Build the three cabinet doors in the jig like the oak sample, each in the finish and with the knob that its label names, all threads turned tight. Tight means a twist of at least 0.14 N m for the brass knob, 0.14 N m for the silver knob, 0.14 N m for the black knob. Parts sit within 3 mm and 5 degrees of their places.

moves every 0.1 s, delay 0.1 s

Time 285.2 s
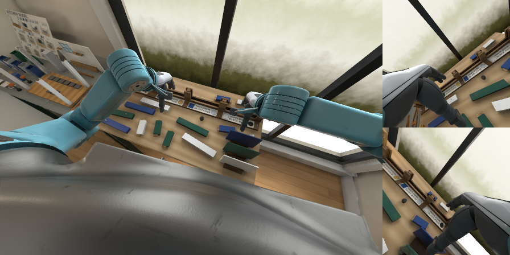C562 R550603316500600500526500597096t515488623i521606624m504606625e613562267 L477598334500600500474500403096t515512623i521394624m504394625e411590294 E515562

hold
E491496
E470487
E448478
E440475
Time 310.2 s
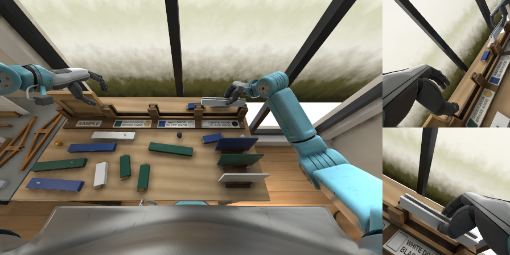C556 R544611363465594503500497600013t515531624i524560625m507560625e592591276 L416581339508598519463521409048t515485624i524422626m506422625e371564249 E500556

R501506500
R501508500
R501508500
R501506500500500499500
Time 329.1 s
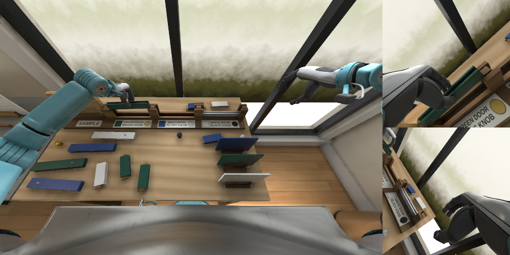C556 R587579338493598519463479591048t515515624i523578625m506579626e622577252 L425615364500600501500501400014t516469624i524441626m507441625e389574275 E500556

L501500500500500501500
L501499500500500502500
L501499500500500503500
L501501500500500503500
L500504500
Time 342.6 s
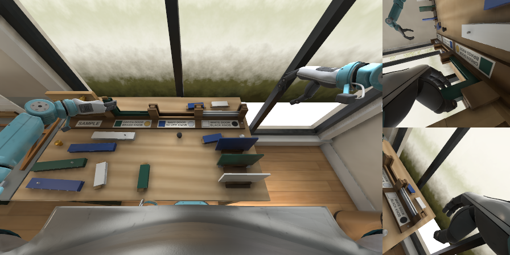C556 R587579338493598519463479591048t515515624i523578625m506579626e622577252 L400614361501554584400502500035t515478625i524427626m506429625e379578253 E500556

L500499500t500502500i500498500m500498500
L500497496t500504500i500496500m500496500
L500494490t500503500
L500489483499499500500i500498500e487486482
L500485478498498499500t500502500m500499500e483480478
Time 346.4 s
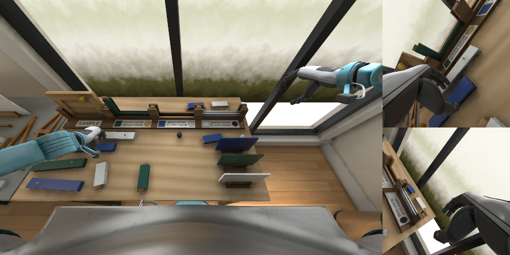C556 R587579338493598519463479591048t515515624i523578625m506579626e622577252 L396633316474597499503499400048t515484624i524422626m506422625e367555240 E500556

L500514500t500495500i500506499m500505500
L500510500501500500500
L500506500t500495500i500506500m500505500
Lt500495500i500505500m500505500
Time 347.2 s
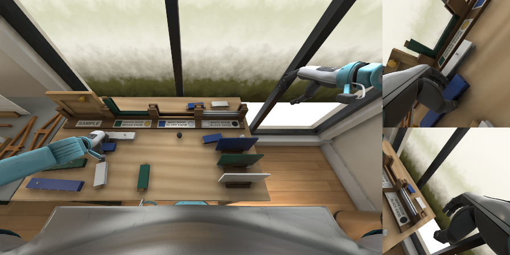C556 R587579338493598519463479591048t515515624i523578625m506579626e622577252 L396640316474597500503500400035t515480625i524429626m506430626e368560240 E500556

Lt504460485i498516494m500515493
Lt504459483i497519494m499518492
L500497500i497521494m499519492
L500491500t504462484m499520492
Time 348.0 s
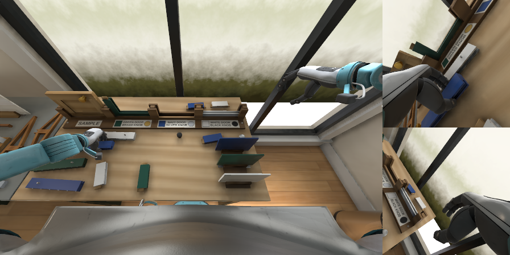C556 R587579338493598519463479591048t515515624i523578625m506579626e622577252 L396633316474597500503500400030t516475624i524431625m507430625e367555240 E500556

L500487500
hold
hold
hold
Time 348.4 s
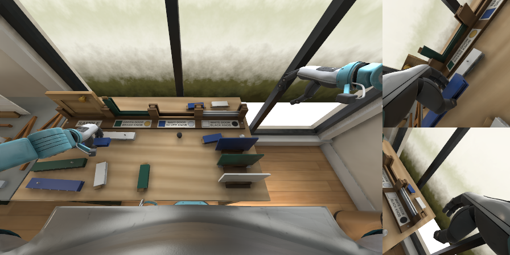C556 R587579338493598519463479591048t515515624i523578625m506579626e622577252 L396627316474597499503500400030t516475624i524431625m507430625e366550240 E500556

L508498503500504504500
R498500500t500503500i500497500m500496500 L519497506500508508500
R491500502499499499500t500506500i500495500m500494500 L535496511500514514500e512537517
R481500505498499498500 L548494515500520520500
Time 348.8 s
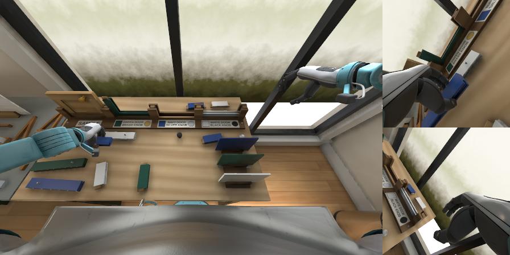C556 R586579338493598519463479591047t515515624i523578625m506578626e622577252 L399626317469595501497500400030t516475624i524431625m507430625e367555241 E500556

R465499510497498495500t500505500i500495500m500496500 L556492517501524524500
R450499513496497493500t500504499i500498500m500497499 L558492517501525524500
R440498515496496492500t501514497i500493499m500492498 L558492517501525525500
R437499516496496491500t500503499i500498499m500498499 L558493517500525525500
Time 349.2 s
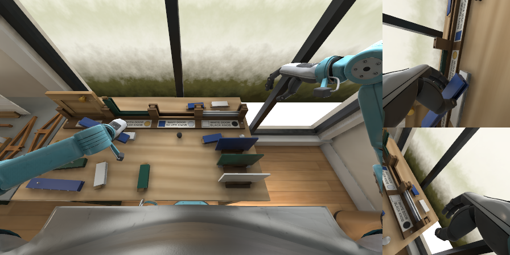C556 R573579341499599515460486590035t515522624i523572625m506572626e617576264 L420623324444581516467495406030t516475624i524431625m507430625e378576254 E500556

R436499516496495491500t500498500i501500500m500501500 L558493516500525525500e542522540
R436499516495495491500t500493502i500503501 L558493516501526524500e541513539
R436499515495496491500 L557493516501526524500e541508536
R436498515496496492500 L556493516500525524500e541504533
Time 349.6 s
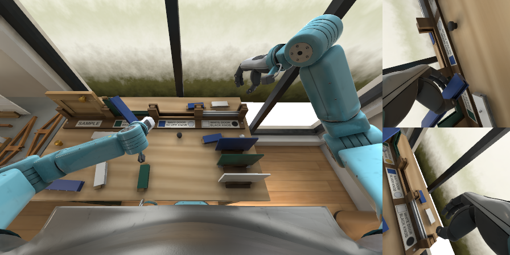C556 R547578348512599508453498588031t515524624i524571625m506570625e599573287 L444619332429557540439478423030t516475624i524431625m507430625e396586270 E500556

R436498515496495492500 L555493516500525524500e540499531
R436499515496495492500e444475527 L555493516501525524500e539495529
R436500515496495491500e449462524 L554494516501526525500
R439501515496496492500e452455519 L554493516501526524500
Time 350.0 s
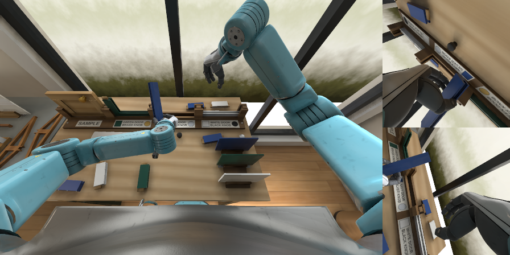C556 R520578354524597502448511585034t515522625i524572626m506571625e575565301 L468615340432531567428455448030t515475624i524431625m507430625e414586284 E500556

R451505513497496494500e458467510 L551493516500524523500
R464511510498495496500e467485502 L547493515500522521500
R483519505500494499500 L536494512500518516500
R499524502501495502500 L524496508500512511500
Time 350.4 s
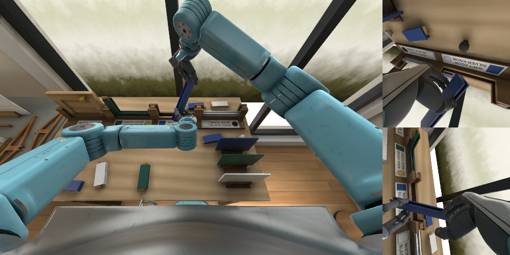C556 R499580359535594499445521581034t515522625i524572626m506571625e556551306 L490612348452510587434430472030t515475624i524431625m507430625e429581293 E500556

R506522500501496503500 L511498504500506505500
R506515499501497502500
R503508499 L499500499
hold
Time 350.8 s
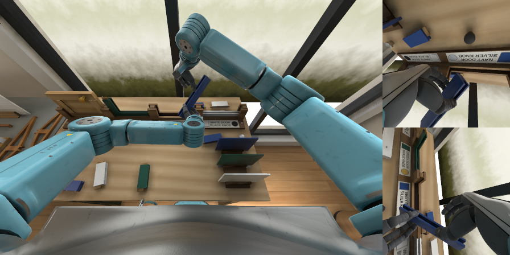C556 R500588360533594503439519577034t515522625i524572626m506571625e559556305 L497610350462505592439424479030t515475624i524431625m507430625e432578295 E500556

L500500500
hold
hold
R502504500 Lt506462484m498521491
R505509500501501501500
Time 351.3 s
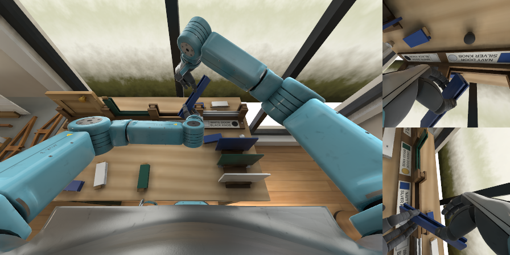C556 R500589360533594503439519577034t515522625i524572626m506571625e560557305 L497610350462506592438424479030t515475624i524431625m507430625e432579295 E500556

R508515500501502501500
R509518500500502501500t500505500i500496500m500498501
R506515500500501501500t500507500i500494500m500496501
R504510500t500507499i500494499
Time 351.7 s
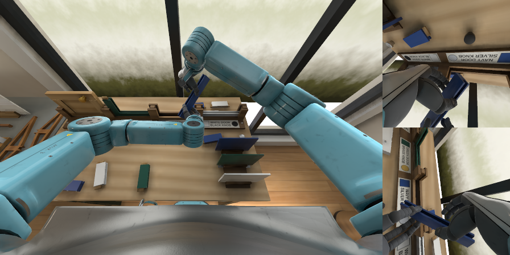C556 R503594360532595503440517578033t515522625i523571626m506571625e563561304 L497610350462506592438424479030t517475624i524431625m506431625e432579295 E500556

Rt500506500i500494500m500494500
Rt500505500i500494500m500494500
Rm500494499
Rt500505500m500494500
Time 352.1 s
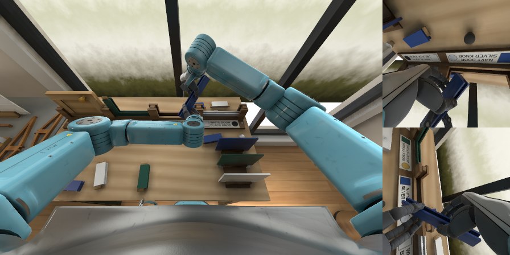C556 R504597360531595503441517579019t516530625i524564626m506564626e564563303 L497610350462506592438424479030t517475624i524430625m506431625e432579295 E500556

Rt500501499m500499499
Rt500509497i499495498m500496498 Lt503462484
Rt501517494i499491497m500493496
Rt502523492i498488496m500490496
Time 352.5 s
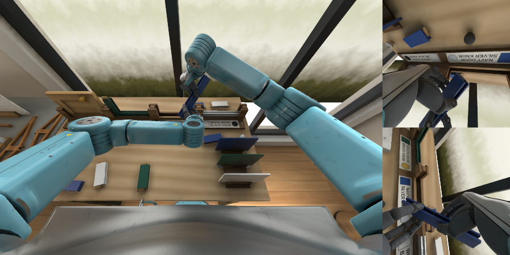C556 R504597360531595503441517579015t516532624i524562626m506562625e564562303 L497610350462506592438424479030t517475624i524431625m506431625e432579295 E500556

Rm500490496
R500500500 Lt501480494i499511497m500510496
L500500499t501500500i500501500m500501500
Lt500501500i500499500m500499500
Lt500501500i500498500m500499500
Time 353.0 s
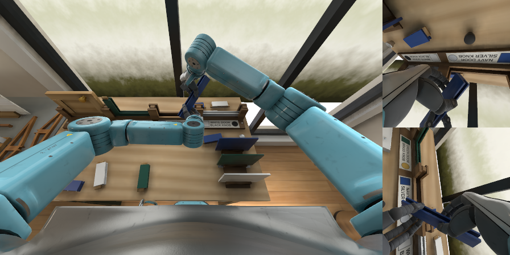C556 R504597360531595503441517579013t516533624i523561626m507561625e564563303 L497610350462506592438424479033t516477624i524430625m506430625e432579295 E500556

Lt500501500i500498500m500498500
Lt500502500i500497500m500498500
L502500497t500509500i500492500m500491500
L504500491t499508500
L508499481t499505500i500496500m500495500
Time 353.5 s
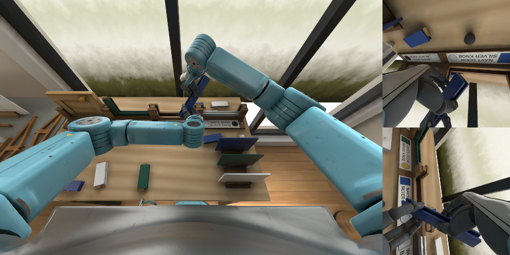C556 R504597360531595503441517579013t516533624i523561626m507561625e564563303 L497610350462506592438424479040t516480624i524425625m506426625e433579295 E500556

L512498471
R498500501500502502500 L509496468499498498500m501501500
R495502502499506504500 L500493471498495493500
R490504503498513509500 L485488480496490486500
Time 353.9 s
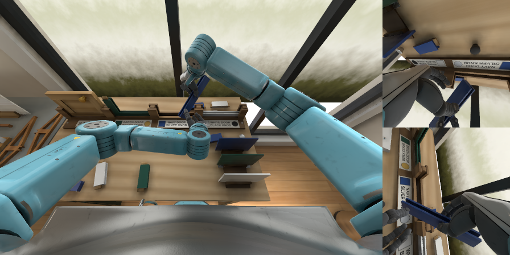C556 R503597360530595503441516579013t516533624i523561626m507561625e564563303 L501609339461507592438425479050t515486624i524421625m506421625e436582294 E500556

R485507503497520516500 L467483492494485478500
R481509504498524521500 L454480500492481473500
R480510504499526525500 L448478504491480470500e452499487
R480511503500525527500 L446477505491479469500e450496484
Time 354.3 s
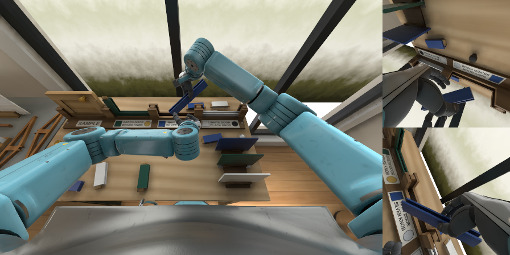C556 R497600361509599494461509592013t516533624i523561626m507561625e561567302 L488604334449528581423443471050t515486624i524421625m507421625e426584290 E500556

R481512502500524527500 L445478506492479469500e450495480
R483513502500520524500 L445478506492479469500
R488513502500515519500 L444478506491480469500
R493512500500509513500 L443478506491480469500
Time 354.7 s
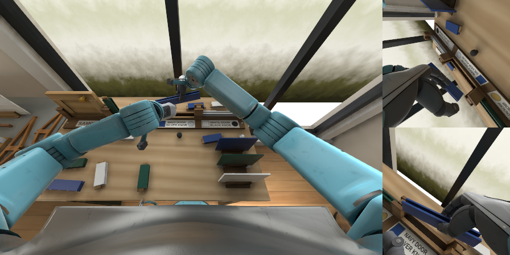C556 R487605362470595497492501600013t515533624i523561626m507561625e560578296 L465596335448562560416476452050t515486624i524421625m507421625e404582282 E500556

R497509500500504507500 L443478506491479470500
R499505500501501503500 L442479506491479470500
R500502500 L442480506491480469500
L443480505492480469500
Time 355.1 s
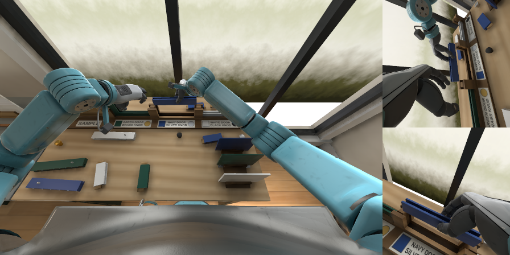C556 R485608363458591500501500600013t515533624i523561626m507561625e560583292 L442588336468588536429503429050t515486624i524421625m507421625e385576267 E500556

R500500500500500500500 L445480504492480471500
L453483504493484476500
L467488503495489483500
L481494501498493490500
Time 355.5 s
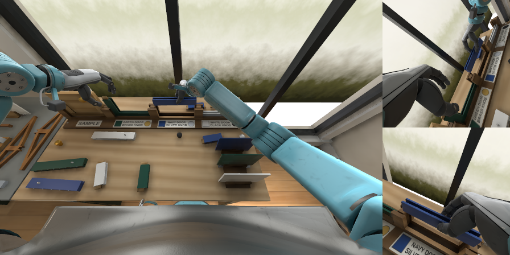C556 R485609363458591501501500600013t515533624i523561626m507561625e560584292 L421580338500598521456519412050t515486624i524421625m507421625e373567252 E500556

L492498500499497496500
hold
hold
hold
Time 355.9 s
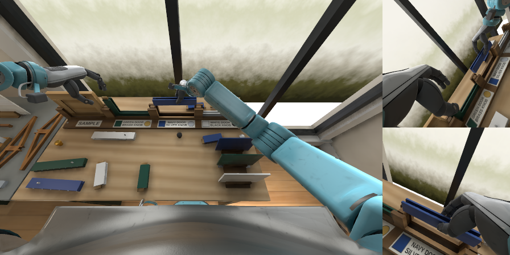C556 R485609363458591501501500600013t515533624i523561626m507561625e560584292 L416579338508598519463520409050t515486624i524421625m507421625e372566249 E500556

hold
R500501500500500501500
R500502500500500502500
R501503500500500503500
R501503500501500504500
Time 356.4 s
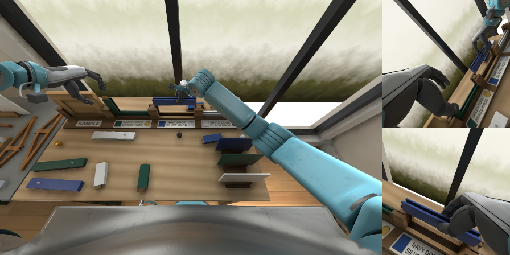C556 R485609363457590501501500600013t515533624i523561626m507561625e560584292 L416579338508598519463520409050t515486624i524421625m507421625e372566249 E500556

R500503500501500504500
R500504500501500504500
R500504500
R500505500
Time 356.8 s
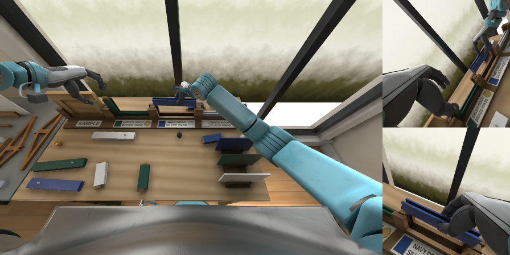C556 R485611363452588502501498600013t515533624i523561626m507561625e562586290 L416579338508598519463520409050t515486624i524421625m507421625e372566249 E500556

R500507500
R500509500
R502507500e504500500
R502504500500500499500
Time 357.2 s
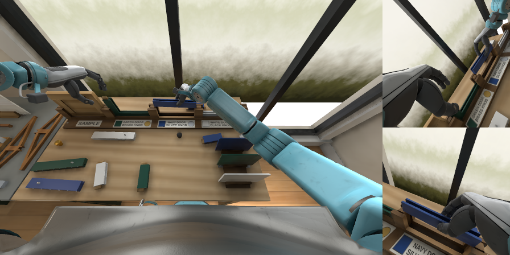C556 R485614363451587502501498600013t515533624i523561626m507561625e562587289 L416579338508598519463520409050t515486624i524421625m507421625e372566249 E500556

R501502500500500497500
R499503500500500496500
R499503500500500497500t503521492i499489496m499490496
R499502500
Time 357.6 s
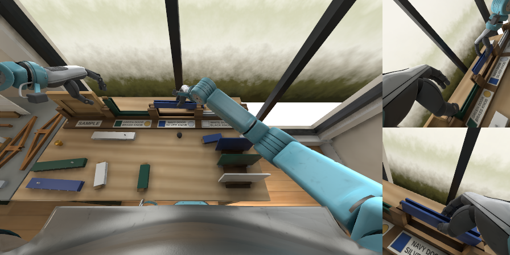C556 R485615363454589502501498600013t515533624i523561626m507561625e562586290 L416579338508598519463520409050t515486624i524421625m507421625e372566249 E500556

R499501500
hold
hold
hold
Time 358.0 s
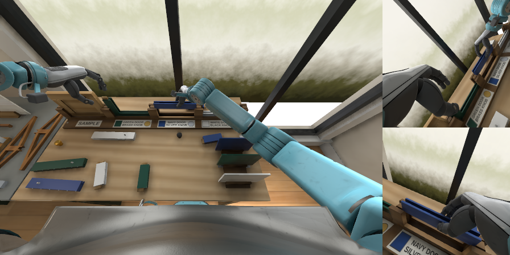C556 R485616363455589502501498600013t516533624i524561625m507561625e561586290 L416579338508598519463520409050t515486624i524421625m507421625e372566249 E500556

R500501500500500499500
R500504500
R500511500
R500517500
R500521499
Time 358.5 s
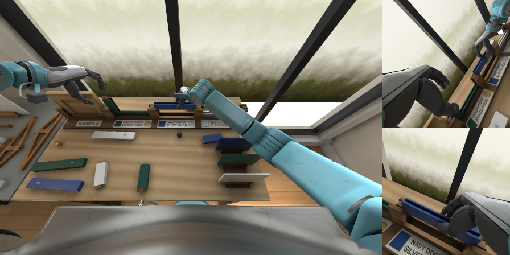C556 R485618363456590502501498600013t516533624i524561625m507561625e561587290 L416579338508598519463520409050t515486624i524421625m507421625e372566249 E500556

R500522499
R500521500
R500520500
R500517500
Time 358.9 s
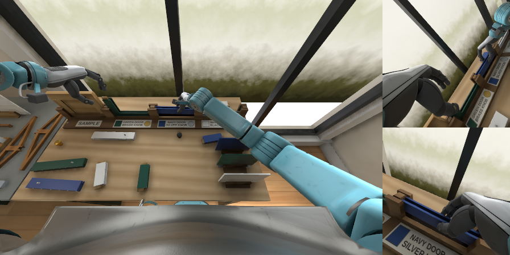C556 R485626363456590502500498600013t516533624i524561625m507561625e560589288 L416579338508598519463520409050t515486624i524421625m507421625e372566249 E500556

R499513499500501499500
R499510499
R500508500
R500504500
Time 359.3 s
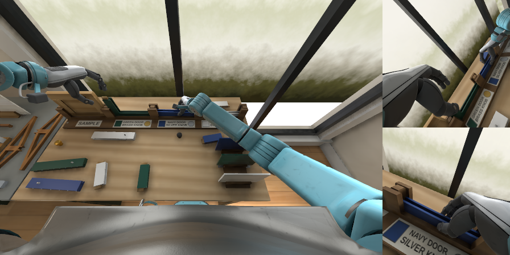C556 R485632363456590502501498600013t516533624i524561625m507562625e559591286 L416579338508598519463520409050t515486624i524421625m507421625e372566249 E500556

R500503500
hold
hold
R500502500501500500500
